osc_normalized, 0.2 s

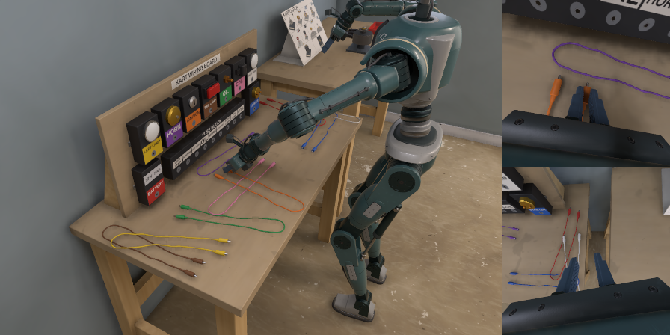R 436 -366 278, 49 13 -86, 25 -97 0, 28. L 546 329 16, 67 -5 -74, -10 -100 -1, 12. Base. Camera -91 1324 882, 38 -71 -59, -88 -47 -1

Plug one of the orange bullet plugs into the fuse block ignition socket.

[0.000, 0.000, 0.000, 0.000, 0.000, 0.000, 0.48, 0.002, 0.007, 0.051, 0.000, 0.000, 0.000, 1.00, 0.000, 0.000, 0.000]
